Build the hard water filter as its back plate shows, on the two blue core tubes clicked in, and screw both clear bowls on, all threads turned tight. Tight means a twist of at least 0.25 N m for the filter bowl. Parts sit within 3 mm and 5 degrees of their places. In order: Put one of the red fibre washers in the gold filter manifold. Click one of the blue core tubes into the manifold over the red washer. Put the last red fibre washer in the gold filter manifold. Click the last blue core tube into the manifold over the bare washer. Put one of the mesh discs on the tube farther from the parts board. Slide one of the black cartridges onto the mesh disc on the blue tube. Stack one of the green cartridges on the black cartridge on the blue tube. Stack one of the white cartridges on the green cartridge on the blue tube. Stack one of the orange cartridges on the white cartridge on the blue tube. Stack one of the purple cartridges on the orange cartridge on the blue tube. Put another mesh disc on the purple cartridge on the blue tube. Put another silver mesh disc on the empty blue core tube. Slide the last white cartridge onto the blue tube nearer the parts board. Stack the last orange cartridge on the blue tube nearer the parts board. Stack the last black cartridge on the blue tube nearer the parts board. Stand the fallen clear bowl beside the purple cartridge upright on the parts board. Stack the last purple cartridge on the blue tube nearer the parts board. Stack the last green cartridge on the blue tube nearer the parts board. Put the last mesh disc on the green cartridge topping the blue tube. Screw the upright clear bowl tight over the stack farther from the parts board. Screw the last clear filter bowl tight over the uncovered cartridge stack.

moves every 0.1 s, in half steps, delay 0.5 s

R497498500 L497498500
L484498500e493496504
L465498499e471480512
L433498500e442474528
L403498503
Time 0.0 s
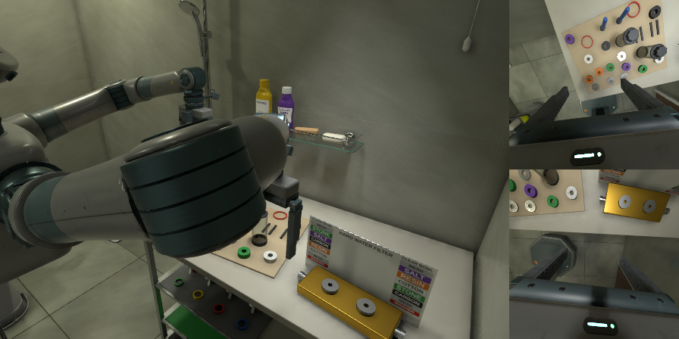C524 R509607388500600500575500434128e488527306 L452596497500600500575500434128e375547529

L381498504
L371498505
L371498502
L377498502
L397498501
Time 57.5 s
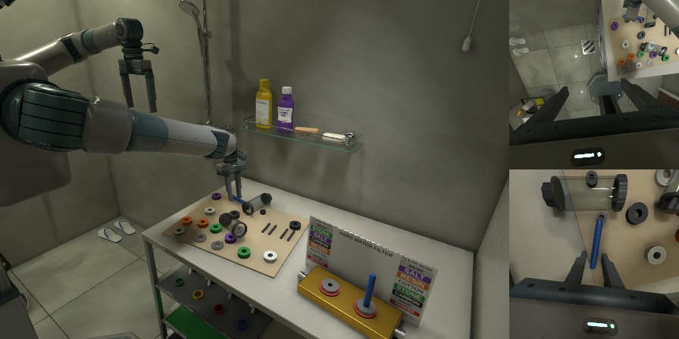C524 R481665538511598486421500438036e468572466 L397559521500600500582500443128e322508558

R500472497
R499446496503500500500
R500412494511498506500e565458464
R496396490519496515500e589454437
R497398484528494526500e601462415
R496412480535494530500
R496426480536492532500
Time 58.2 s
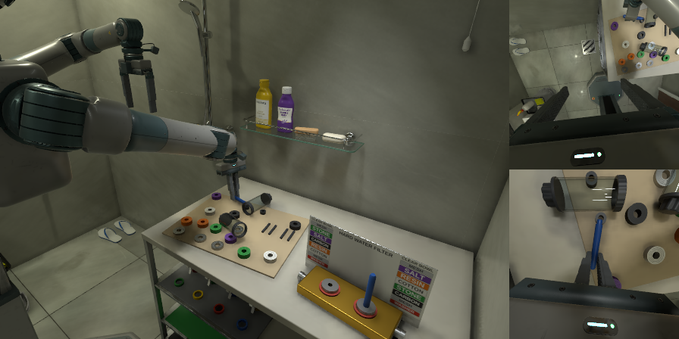C524 R481662538511598486421500438014e470571465 L397560521500600500582500443128e322508558

R494436481538492533500
R494444481538492533500
R494450481538492533500
R494456481536492535500
R494460481536492535500
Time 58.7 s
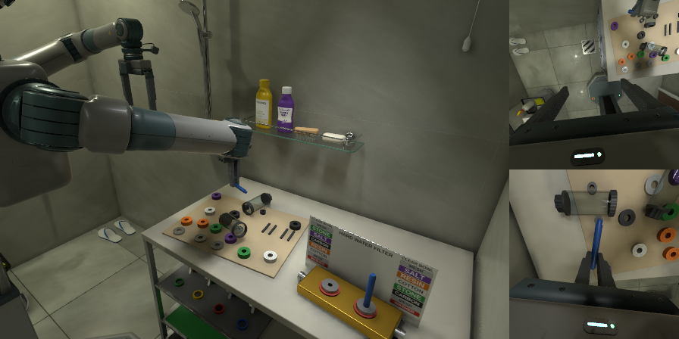C524 R481644536496600505424501435014e490565447 L397559521500600500582500443128e322508558

R494466481536494535500
R493470480537494536500
R494474478537492536500
R494478478535492536500
R496482480535492536500
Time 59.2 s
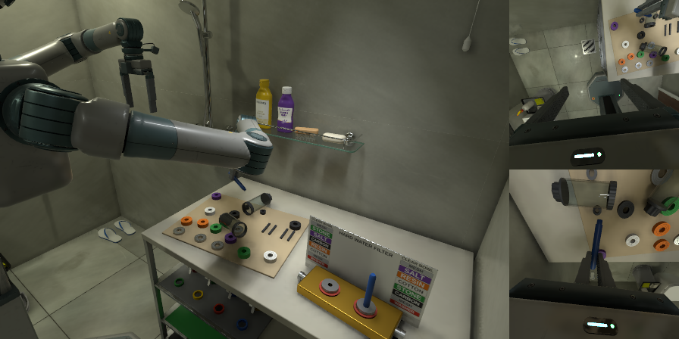C524 R480634532472591529428500431014e500569427 L397559521500600500582500443128e322508558

R496488477535494536500e489550451
R496492477535494536500
R497494476535494536500
R496498477533492537500
R494502476533492537500
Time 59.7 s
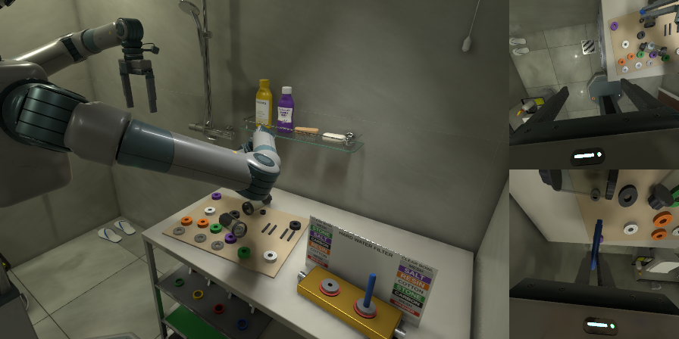C524 R479629528449571548431500427014e502578411 L397559521500600500582500443128e322508558

R496506474533492537500
R496510474533494537500
R497516476528494534500
R498522480522496528500
R498536486516496521500
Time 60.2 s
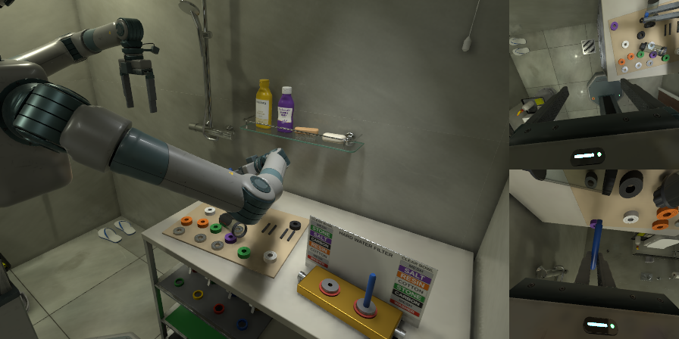C524 R479628524433546558435500424014e499587404 L397559521500600500582500443128e322508558

R496548490512496513500
R496558493507498507500
R496558496
R497548497
R496534498500500500500
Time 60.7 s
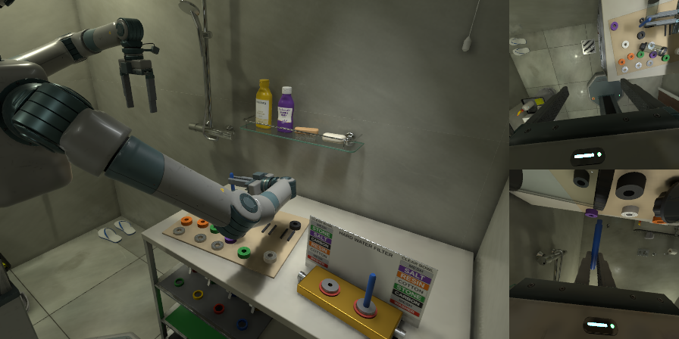C524 R479632519422516561438500421014e490599405 L397559521500600500582500443128e322508558

hold
hold
hold
hold
hold
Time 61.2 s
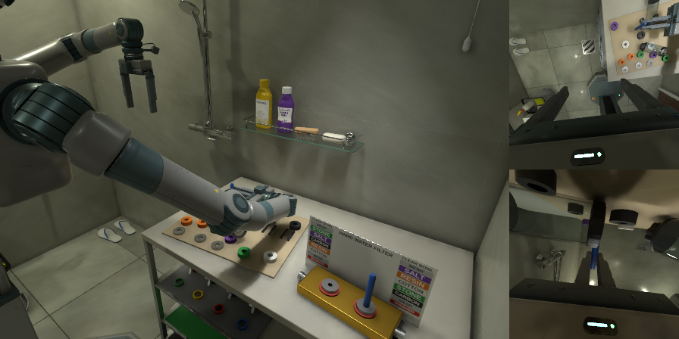C524 R479644518421509561439500421014e484604415 L397559521500600500582500443128e322508558

hold
R497498500
hold
hold
hold
R497500500
R497502500
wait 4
R497500500
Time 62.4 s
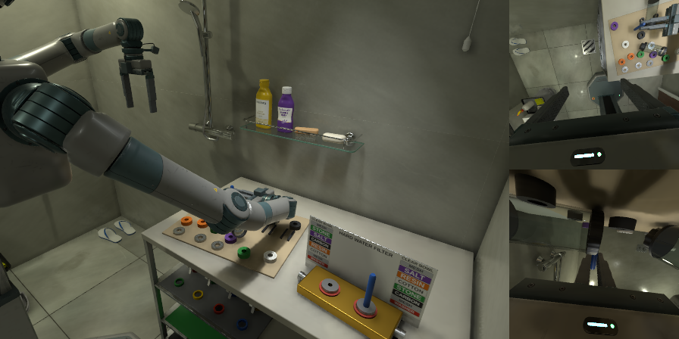C524 R479645518421509561439500421014e483603416 L397559521500600500582500443128e322508558

hold
R497498500500500500530
hold
R497498500501500499500
hold
R496498498500500497500
R496498498495500494500
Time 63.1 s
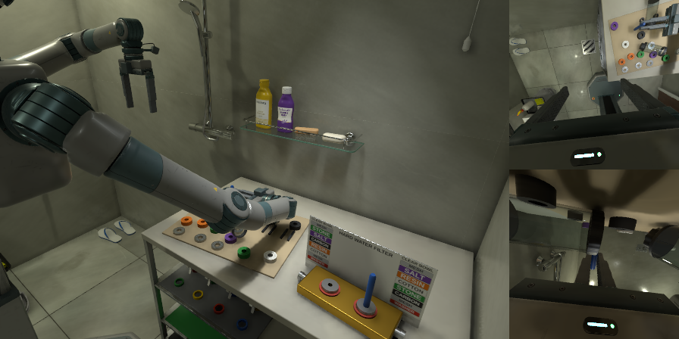C524 R479645518421509561439499421026e483603417 L397560521500600500582500443128e322508558

R494500500488500487500
R494502500483500478500
R494506500478500469500
R494506500474502464500e542466460
R496506498472502463500
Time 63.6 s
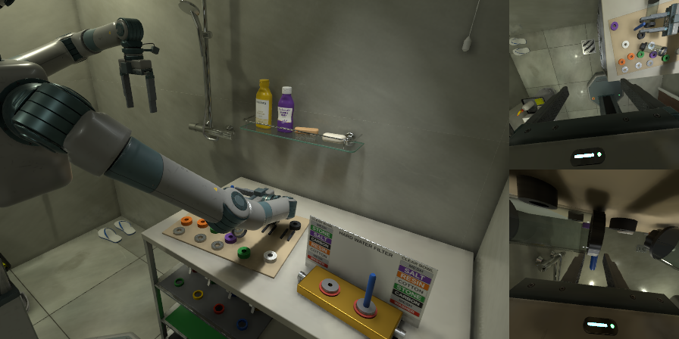C524 R478645519421511560439500421044e483603416 L397559521500600500582500443128e322508558

R497506500471500461500
R497508500471500461500
R497506500471500461500
R497506497470500463500
R499504496470500463500
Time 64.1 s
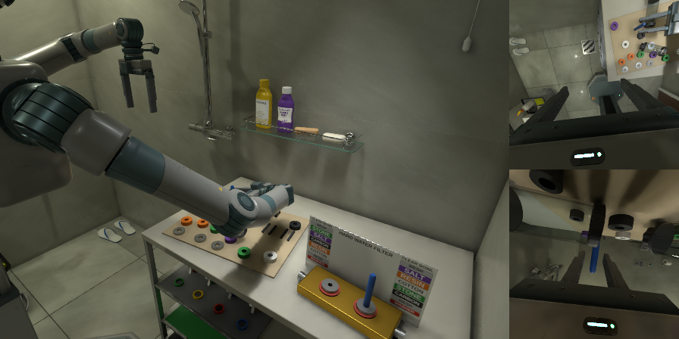C524 R478647519425532558439500421044e488601409 L397559521500600500582500443128e322508558

R500504497471500461500
R500504497471500461500
R501502499471500461500
R503502497471500461500
R502500496471500461500e508450557
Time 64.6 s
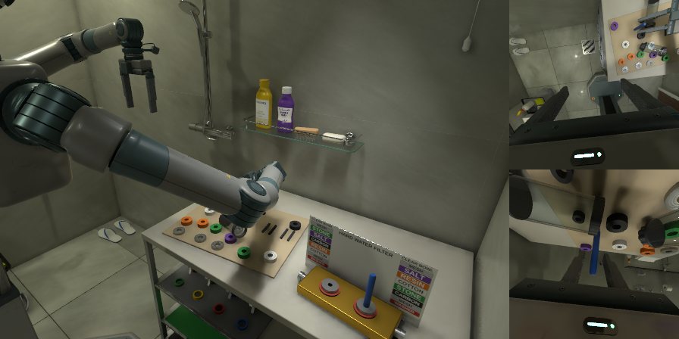C524 R478649519439565546439500421044e497589406 L397559521500600500582500443128e322508558

R502500496470500460500
R503498495470500460500
R504498496471500461500
R503498495470500463500
R504498496471500464500
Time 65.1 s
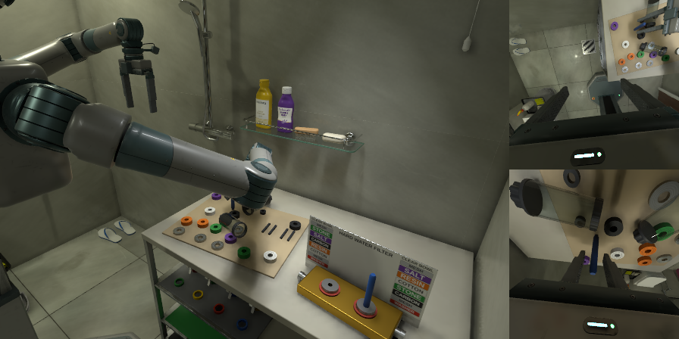C524 R478650519460587531439500421044e501579413 L397559521500600500582500443128e322508558

R503496495472500466500
R504494496479500470500
R502494496486500478500
R502496496491500487500
hold
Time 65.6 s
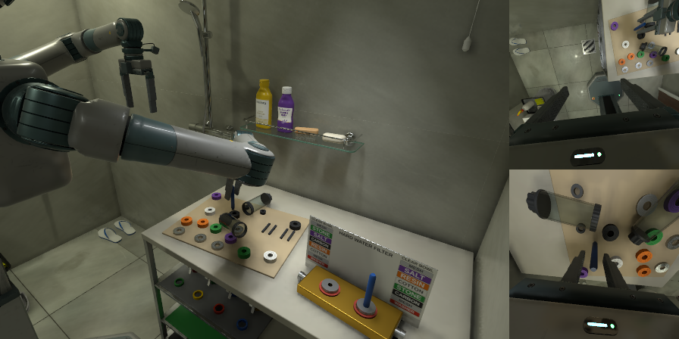C524 R479650518483598513439500421044e500572424 L397559521500600500582500443128e322507558

hold
hold
hold
hold
hold
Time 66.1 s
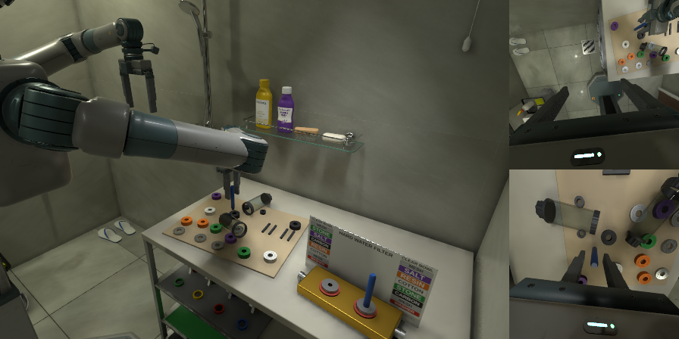C524 R480650518500600501439500421044e497569434 L397560521500600500582500443128e322507558

R496498498500500500460
R497498497500500500460
R499498499500500500465
R499498499
hold
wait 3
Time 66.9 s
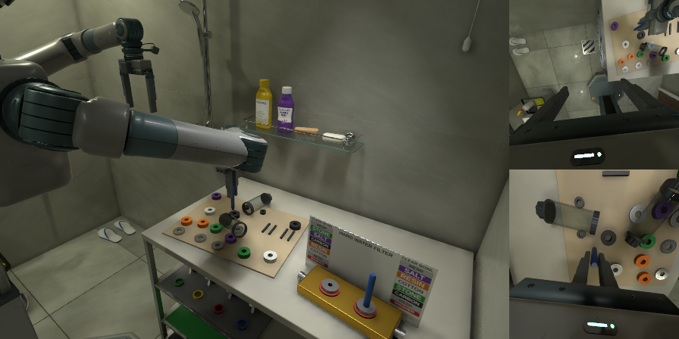C524 R480650518500600500439500421014e496569435 L397559521500600500582500443128e322507558

R499476499
R499448496
R502412490500496500500e519454497
R507390475500492500500e528442483
R518394444500482500500e540442454
R528416411499472501500
R540442385499464501500
R545460372499460501500
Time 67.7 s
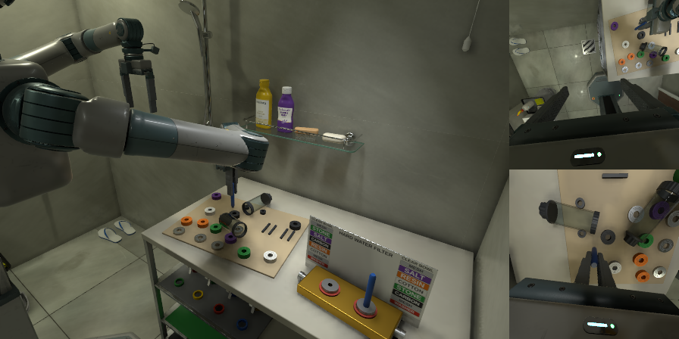C524 R480643517500600500439500421014e498566434 L397560521500600500582500443128e322508558

R546472365499458501500
R547478363497456500500
R548480364497456500500e528472371
R549478366497456500500e521470369
R553478367499456501500e514466368
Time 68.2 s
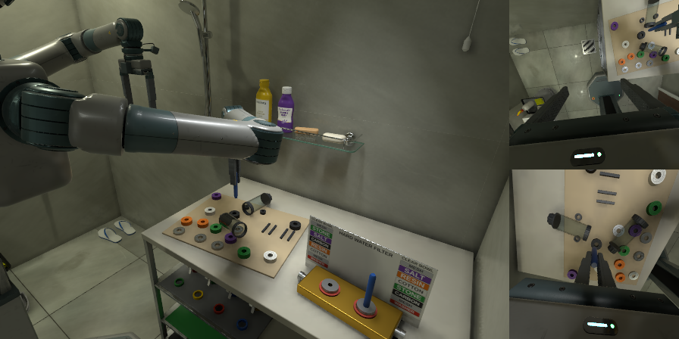C524 R485627503500600501453501412014e505557423 L397559521500600500582500443128e322507558

R559480370499456501500
R564482374499456501500
R570484377500456500500
R575486380500456500500
R581488383499456499500
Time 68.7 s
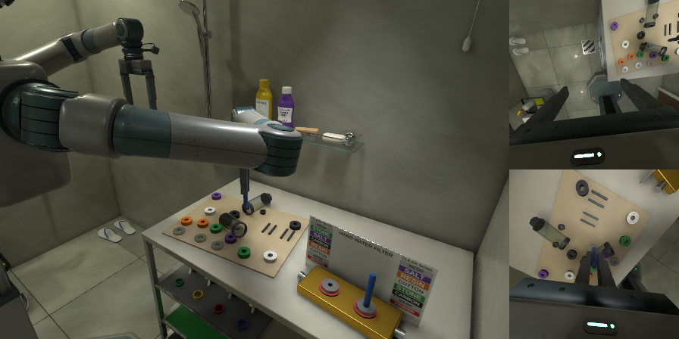C524 R497623473500600500486500401014e513550389 L397559521500600500582500443128e322508558

R586490386499456499500
R590490391499454499500
R594492395499454499500
R598494400499456499500
R601496400499456499500
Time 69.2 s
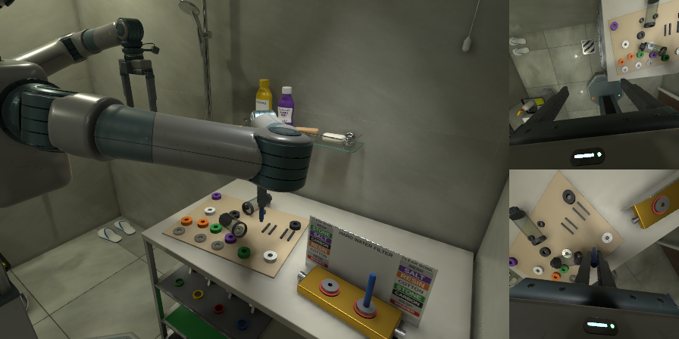C524 R512620448500600501517501401014e511545362 L397559521500600500582500443128e322508558

R604496403500456500500
R604496403500456500500
R603498406500456497500
R593512412500460497500
R581530423500466497500
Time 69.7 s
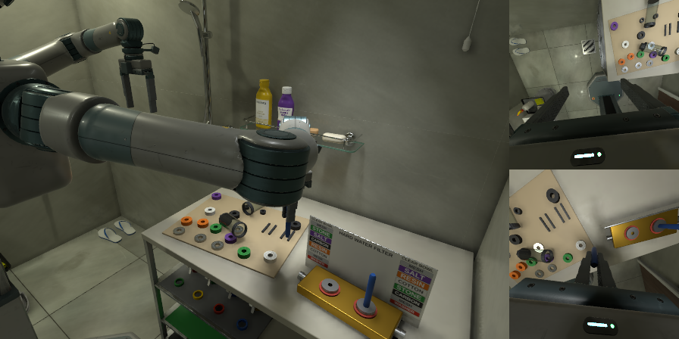C524 R530619428500600500544500410014e507541348 L397559521500600500582500443128e322508558

R556540448499476499500
R530542471499486499500
R512530489
R502518496
hold
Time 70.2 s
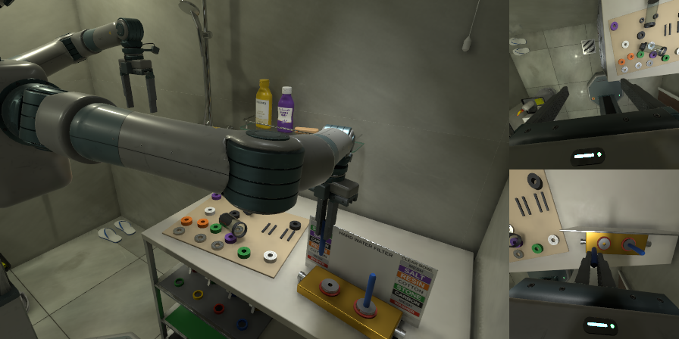C524 R551620409499600500569501427014e504539340 L397559521500600500582500443128e322508558

hold
hold
hold
hold
hold
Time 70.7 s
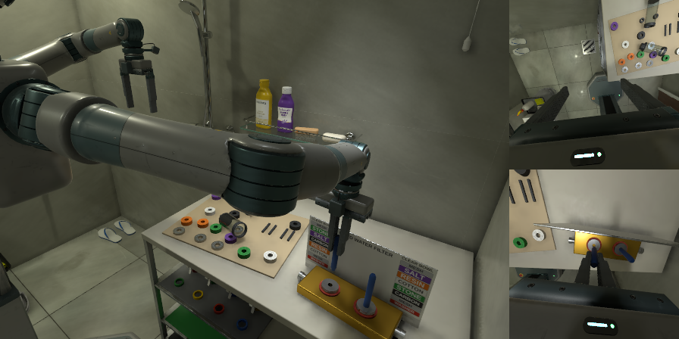C524 R557627404500600500575500433014e504540340 L397560521500600500582500443128e322508558

hold
R494496500
hold
R496496501
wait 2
R495518497
R493538495
R492558494e506508513
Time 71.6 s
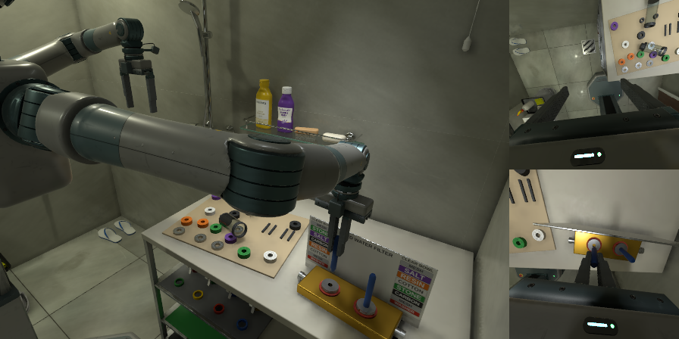C524 R557627404500600500575500433014e504540340 L397559521500600500582500443128e322508558

R493562495
R496554498
R497538500
R497522500
hold
hold
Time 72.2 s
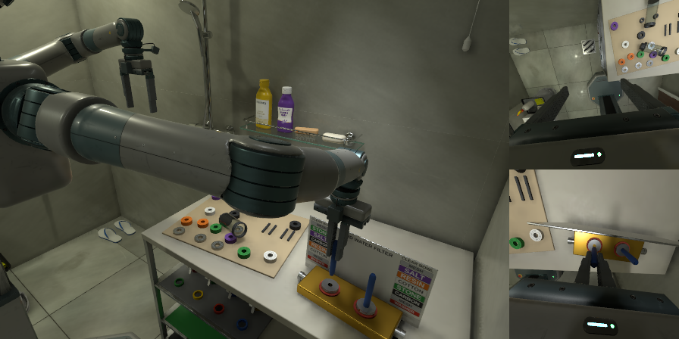C524 R556634404500600500575500433014e504541341 L397559521500600500582500443128e322508558

hold
hold
R497508500
R497518500
R496528498
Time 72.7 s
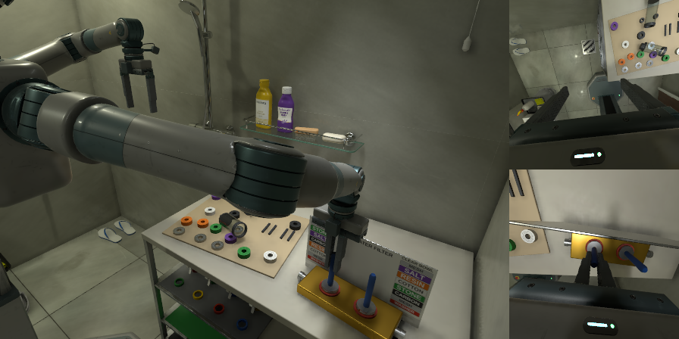C524 R556641404500600500575500433014e505542342 L397559521500600500582500443128e322508558

R497528500
R496528501
hold
hold
hold
hold
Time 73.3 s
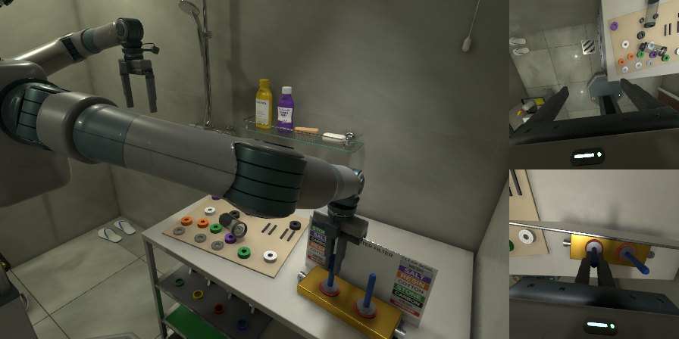C524 R556643404500600500574500433014e505543343 L397559521500600500582500443128e322508558

hold
R496518498
R496508498
R494500500
R496494501
